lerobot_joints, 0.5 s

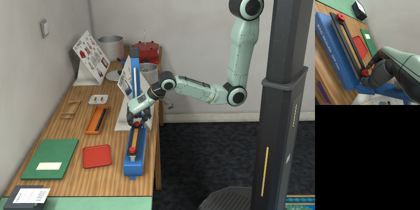R joints -50 -1 117 -14 -73 -14, 447 345 116, 33 -17 -93, 55 83 4, 19, tips 19 29 148, 20 83 150, 8 52 89, -14 49 80. Torso joints 691. Base. Camera -492 1414 941, 54 -71 -46, -81 -59 -4
{"j1.pos": -50.4, "j2.pos": -1.1, "j3.pos": 116.8, "j4.pos": -14.4, "j5.pos": -73.0, "j6.pos": -14.2, "grip.pos": 16, "thumb_x.pos": 19.2, "thumb_y.pos": 29.3, "thumb_z.pos": 148.5, "index_x.pos": 19.8, "index_y.pos": 82.8, "index_z.pos": 150.0, "middle_x.pos": 8.1, "middle_y.pos": 52.2, "middle_z.pos": 88.9, "ring_x.pos": -13.6, "ring_y.pos": 48.6, "ring_z.pos": 79.9, "t1.pos": 691.3, "forward.pos": 0.0, "left.pos": 0.0, "turn_left.pos": 0.0}

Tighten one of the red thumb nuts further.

{"j1.pos": -50.1, "j2.pos": -1.1, "j3.pos": 116.8, "j4.pos": -13.9, "j5.pos": -72.8, "j6.pos": -14.4, "grip.pos": 0, "thumb_x.pos": 19.3, "thumb_y.pos": 39.1, "thumb_z.pos": 148.5, "index_x.pos": 20.9, "index_y.pos": 72.8, "index_z.pos": 150.1, "middle_x.pos": 8.0, "middle_y.pos": 52.5, "middle_z.pos": 89.0, "ring_x.pos": -13.6, "ring_y.pos": 48.7, "ring_z.pos": 80.0, "t1.pos": 691.3, "forward.pos": 0.0, "left.pos": 0.0, "turn_left.pos": 0.0}
